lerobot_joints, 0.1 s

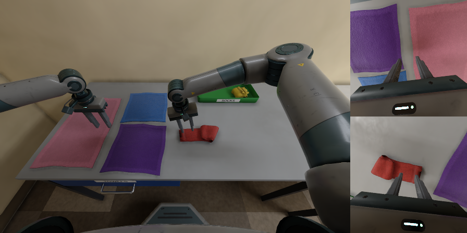R joints 95 15 -111 107 -92 83 -93, 526 -64 868, 1 -22 -98, -7 97 -22, 42. L joints 86 64 -93 115 85 -85 52, 528 369 902, 0 0 -100, 0 100 0, 50. Torso joints 699. Base. Head 0 49. Camera 134 2 1421, 66 0 -75, 0 -100 0
{"right_j1.pos": 94.9, "right_j2.pos": 15.5, "right_j3.pos": -110.9, "right_j4.pos": 106.9, "right_j5.pos": -91.8, "right_j6.pos": 82.6, "right_j7.pos": -93.2, "right_grip.pos": 33, "left_j1.pos": 85.9, "left_j2.pos": 63.6, "left_j3.pos": -93.0, "left_j4.pos": 114.8, "left_j5.pos": 85.3, "left_j6.pos": -84.7, "left_j7.pos": 51.8, "left_grip.pos": 39, "t1.pos": 698.6, "forward.pos": 0.0, "left.pos": 0.0, "turn_left.pos": 0.0, "pan.pos": -0.1, "tilt.pos": 48.7}

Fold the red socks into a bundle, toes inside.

{"right_j1.pos": 92.5, "right_j2.pos": 17.3, "right_j3.pos": -108.7, "right_j4.pos": 107.4, "right_j5.pos": -93.6, "right_j6.pos": 77.5, "right_j7.pos": -94.4, "right_grip.pos": 33, "left_j1.pos": 85.9, "left_j2.pos": 63.6, "left_j3.pos": -93.0, "left_j4.pos": 114.8, "left_j5.pos": 85.3, "left_j6.pos": -84.7, "left_j7.pos": 51.8, "left_grip.pos": 39, "t1.pos": 698.6, "forward.pos": 0.0, "left.pos": 0.0, "turn_left.pos": 0.0, "pan.pos": 0.0, "tilt.pos": 48.7}
